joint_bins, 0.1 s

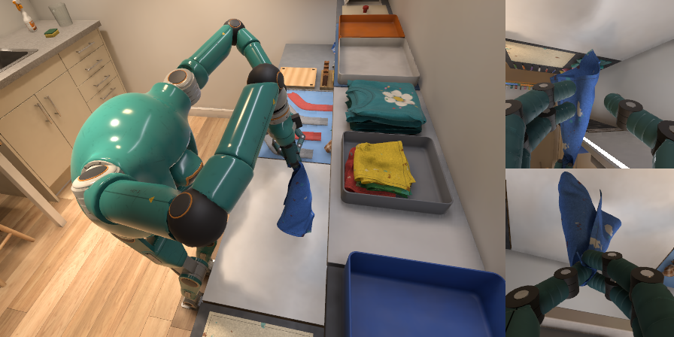R joints 122 49 -63 101 96 -99 -29, 481 -37 368, 27 5 -96, -33 94 -5, 0, tips 0 -7 144, 12 2 147, -12 3 146. L joints 110 98 -108 127 -16 16 8, 452 157 227, 33 -80 -50, 93 38 0, 26, tips 0 22 145, 12 -21 146, -12 -21 147. Torso joints 430. Base. Camera 526 -557 877, -20 67 -71, 97 22 -7

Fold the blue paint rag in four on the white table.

130 128 124 125 131 130 136 1 128 128 128 128 128 128 128 128 128 125 127 129 127 130 128 126 52 128 128 128 128 128 128 128 128 128 129 128 128 128
